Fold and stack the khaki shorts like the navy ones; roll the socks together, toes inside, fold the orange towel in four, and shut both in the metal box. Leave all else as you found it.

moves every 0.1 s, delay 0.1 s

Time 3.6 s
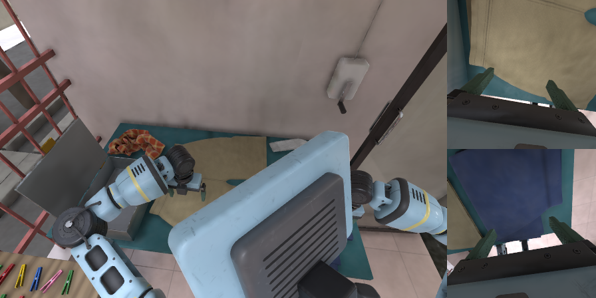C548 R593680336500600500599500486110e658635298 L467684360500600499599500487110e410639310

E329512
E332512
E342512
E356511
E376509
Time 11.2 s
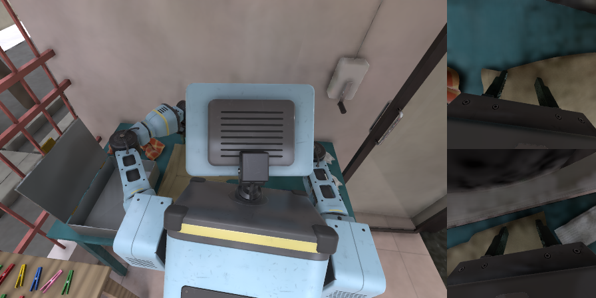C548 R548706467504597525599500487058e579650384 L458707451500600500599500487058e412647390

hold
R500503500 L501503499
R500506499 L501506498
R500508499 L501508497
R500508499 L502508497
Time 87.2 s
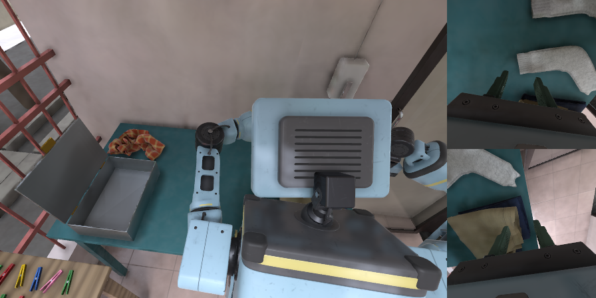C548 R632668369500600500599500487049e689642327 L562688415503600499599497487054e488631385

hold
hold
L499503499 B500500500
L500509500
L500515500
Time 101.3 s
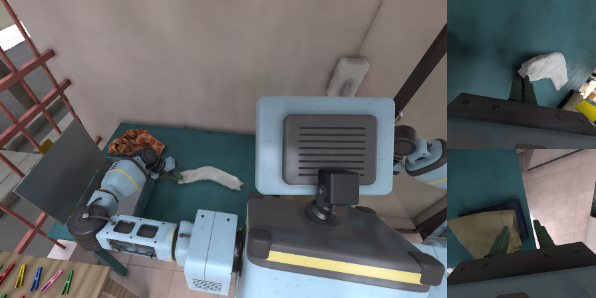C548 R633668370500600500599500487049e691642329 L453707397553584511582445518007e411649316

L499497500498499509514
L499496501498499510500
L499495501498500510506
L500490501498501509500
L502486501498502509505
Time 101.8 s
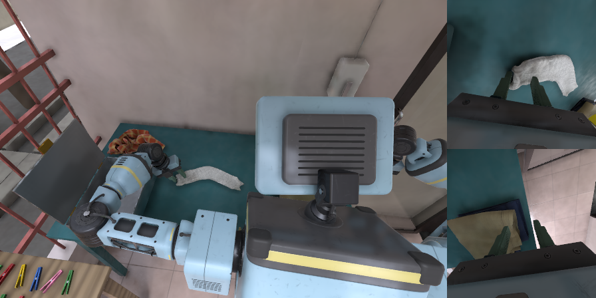C548 R633668370500600500599500487049e691642329 L452706397538592509590461520041e411649318

L504481501499502508500
L505477501499501508505
L504477502499501507500
L503480502498501506500
L503488501499501504500
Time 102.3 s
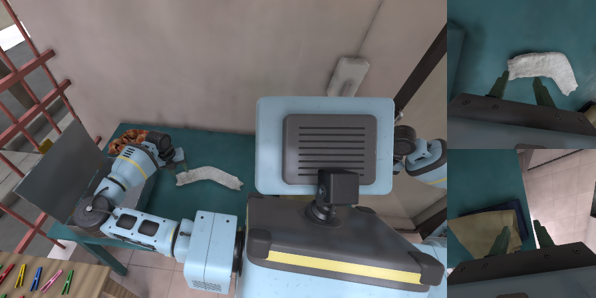C548 R633668370500600500599500487049e691642329 L454695397524597505595476518051e412648324

L501496500
hold
hold
L512498505500501500500
L525496511501502501500
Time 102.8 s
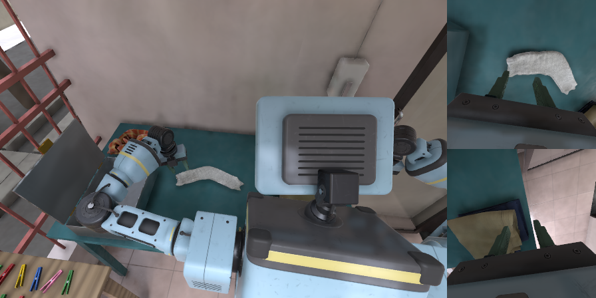C548 R633668370500600500599500487049e691642329 L455692398520598504596479518051e413647326

L532494514502503502500
L535492515502503502500
L537491517502502502500
L540491518502502502500
L542490519502503503500
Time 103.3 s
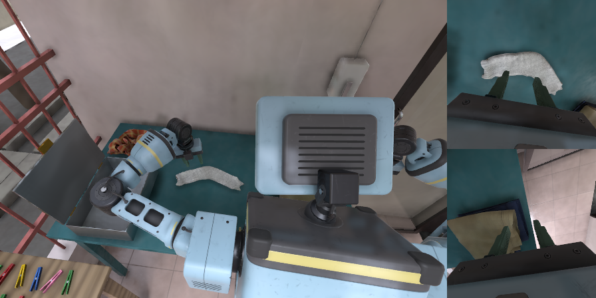C548 R633668370500600500599500487049e691642329 L472688406517598506598482513051e418647340

L544489520502504503500e525492538
L545490520502503502500e528491537
L546490521503503502500e531493536
L547491521503504503500e536492536
L547492521503504503500e538491533
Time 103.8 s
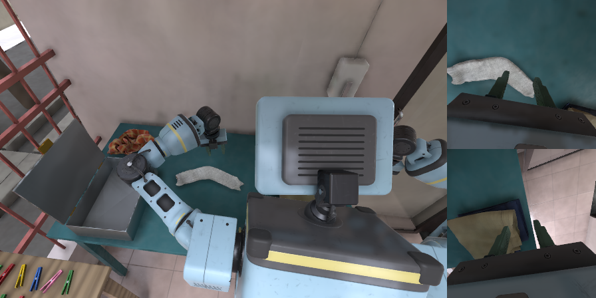C548 R633668370500600500599500487049e691642329 L496683417513599509599487506051e433643362

L546495520503504503500e538494529
L544498520503503502500e539494526
L543500520503503502500
L542502519503503501500
L540506517503503501500
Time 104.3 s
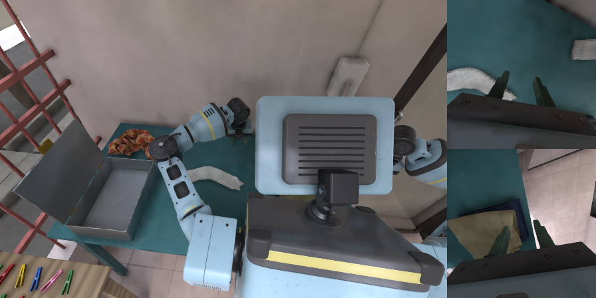C548 R633668370500600500599500487049e691642329 L520681429508599513600492499051e454639378

L539509517503503501500
L537512516503503501500
L536513516503503501500
L535513516504502501500e536502508
L533514514503502501500e533503505
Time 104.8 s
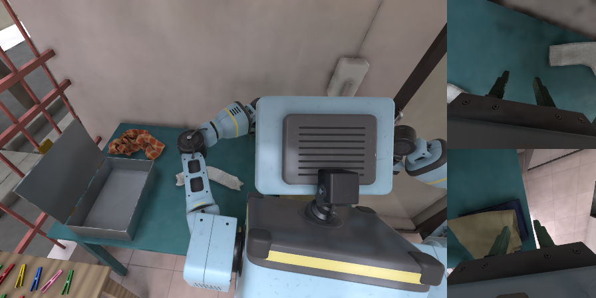C548 R633668370500600500599500487049e691642329 L542686439507598517600494493051e475641386

L531513514503503500500e532504504
L530513513503503500500
L528512512503502501500
L526511511502502501500
L524509511502502501500
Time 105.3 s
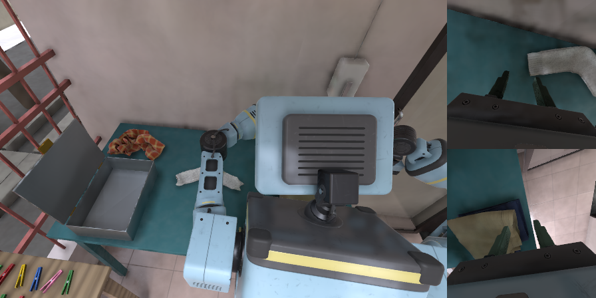C548 R633668370500600500599500487049e691642329 L559693446506597522599497488051e494644388

L521508510502501500500
L513504505
L504501501501500500500
hold
hold
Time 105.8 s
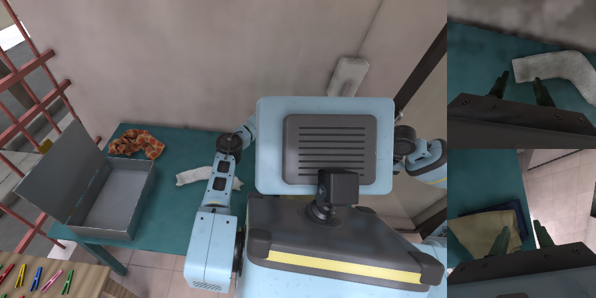C548 R633668370500600500599500487049e691642329 L567697450505597524599498486051e506646388

L500504502
L500509503
L500515503499500500500
L500519503
L499520504
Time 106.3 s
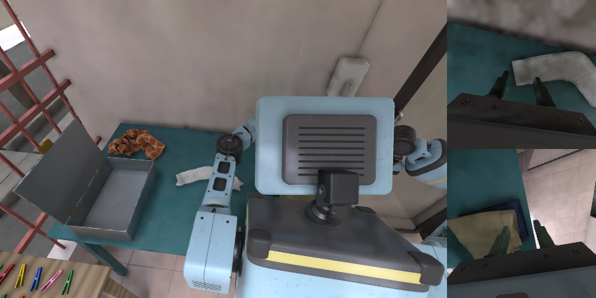C548 R633668370500600500599500487049e691642329 L567700451505597523599498486051e506648387

L499519504
L500516503499500500500
L500511502
L500506501
hold
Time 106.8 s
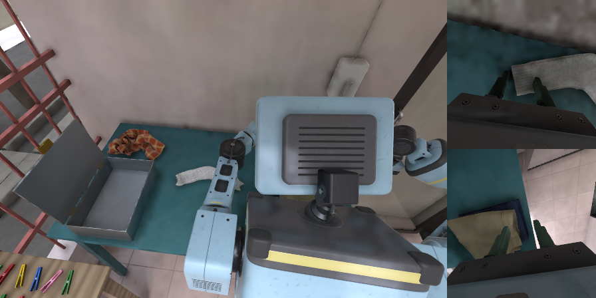C548 R633668370500600500599500487049e691642329 L567710453505597522599498486051e509653387

hold
L502501500500500500495
L503502500500500500489
L504501500
L503501499500500500490
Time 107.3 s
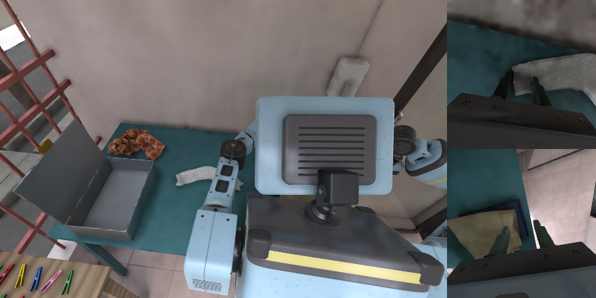C548 R633668370500600500599500487049e691642329 L567710453506597522599497486040e510653387

L504501499500501499490
L503502500500500499495
L504501500
L504501499500500500492
L504501499
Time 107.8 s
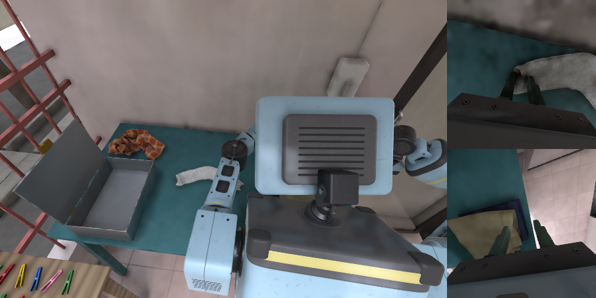C548 R633668370500600500599500487049e691642329 L569710453507597522599496486025e511653386

L503502500500501499495
L504502500
L503501499499500498496
L504501499
hold
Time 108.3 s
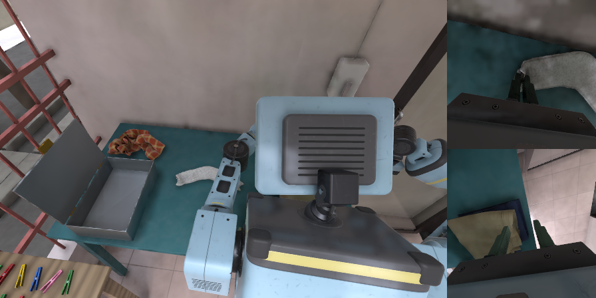C548 R633668370500600500599500487049e691642329 L572710452509597522599494485006e512654386

L502501499
hold
L501501500500501499495
Le499497501
L500501500500500500500
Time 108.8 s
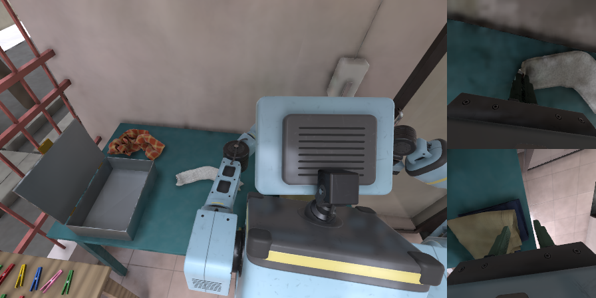C548 R633668370500600500599500487049e691642329 L572710452510597522599493485004e512654386

hold
hold
hold
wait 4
L500492500
L500482500
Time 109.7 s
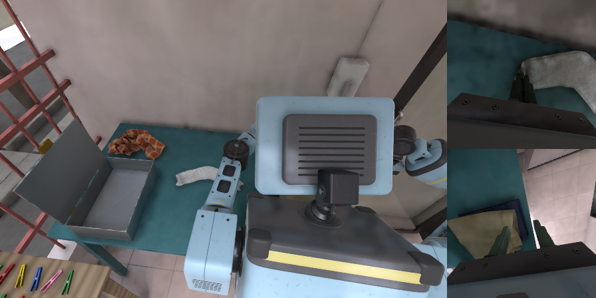C548 R633668370500600500599500487049e691642329 L572710452510597521599493485004e512653386

L499474499500500499500
L499472498
L498470498500501498500
L498469497
L497467497499500499500
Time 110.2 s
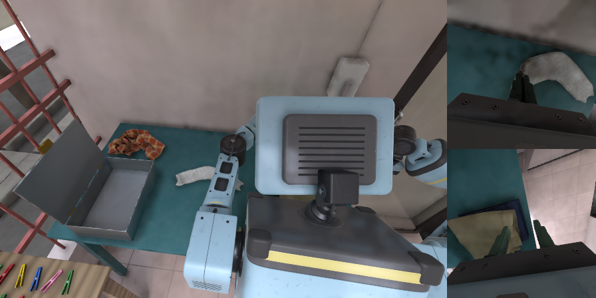C548 R633668370500600500599500487049e691642329 L572695451512597522598491484004e509647387

L496466496499500499500e495481500
L495465496e492480499
L495464495500501498500e490481499
L495465494
L494464494500500498500
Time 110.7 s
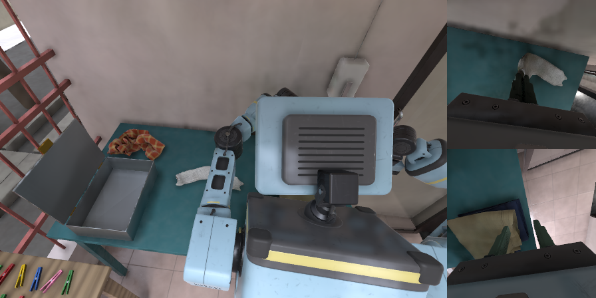C548 R633668371500600500599500487049e691642329 L570676449515597521598488484004e505637387

L494466493
L493465493499499499500
L491464491499498499500
L487461489500497499500
L484460487500496499500e484479495
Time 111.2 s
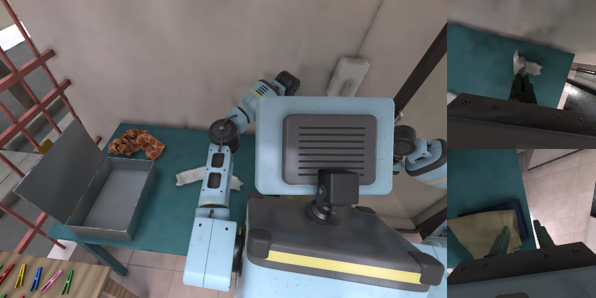C548 R633668370500600500599500487049e691642329 L565656445517596521598486486004e502628386

L482462486500496499500e484477495
L481464485500497499500
L480467484499497499500
L478474484499496499500
L478480483500496499500
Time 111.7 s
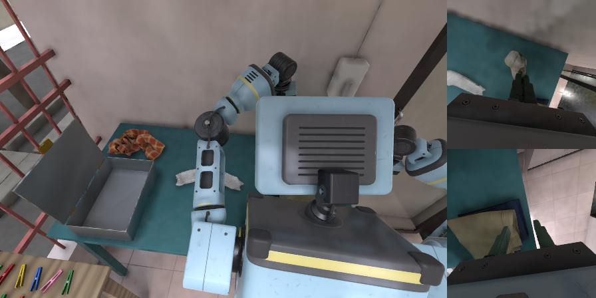C548 R633668370500600500599500487049e691642329 L555636436518596522598484493004e492618383

L478488483500497500500
L478495483499496500500
L477499482499495500500
L475500481500495500500e469502494
L474500480500496500500e469500492
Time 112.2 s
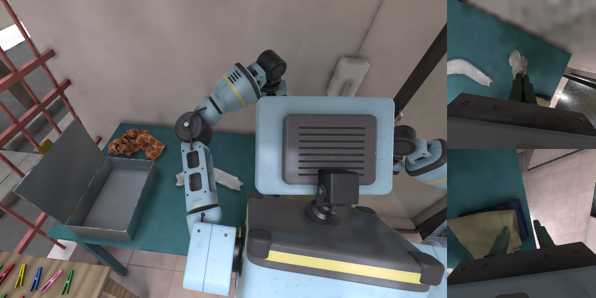C548 R633668370500600500599500487049e691642329 L543632426516596523599483501004e477616380

L474500480499496500500
L474500480499495500500
L474500480500495500500
L475500481500496500500
L476500482499496500500
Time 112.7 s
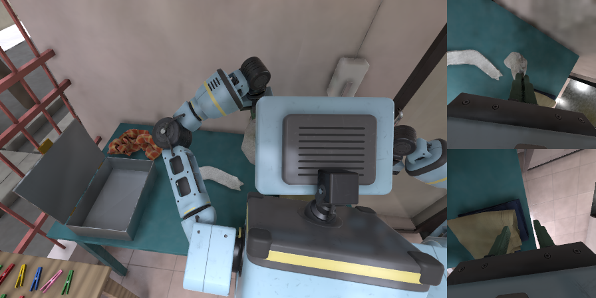C548 R633668370500600500599500487049e691642329 L528632415514596525598483509004e461618375

L478500483499496500500
L480500484500496500500
L481500486500497500500
L484500488499497500500
L490500493
